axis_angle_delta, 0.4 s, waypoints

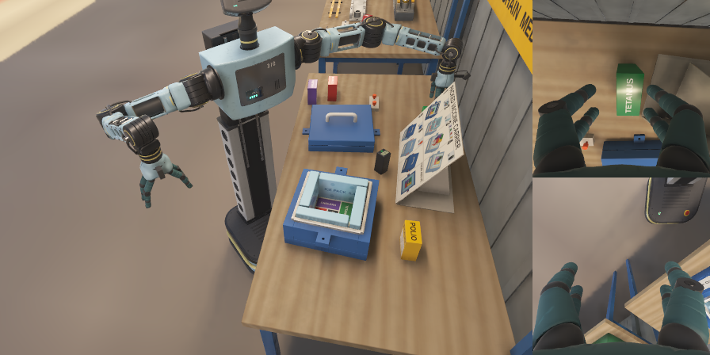R 306 -466 263, 0 0 -100, 0 100 0, 112, tips 19 -66 131, 19 66 131, -19 66 131, -19 -66 131. L 368 682 130, 0 0 -100, 74 -68 0, 66, tips 19 41 131, 19 -41 131, -19 -41 131, -19 41 131. Base. Camera 1110 -527 991, -64 32 -70, 52 85 -10

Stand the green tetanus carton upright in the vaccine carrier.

left position: 1.0 -0.9 -3.7; rotation: -0.02 -0.97 0.25 0.1; gripper: 6.6; thumb: 0.0 0.1 0.0; index: 0.0 -0.1 0.0; middle: 0.0 -0.1 0.0; ring: 0.0 0.1 0.0
base: 0.0 0.0 0.0
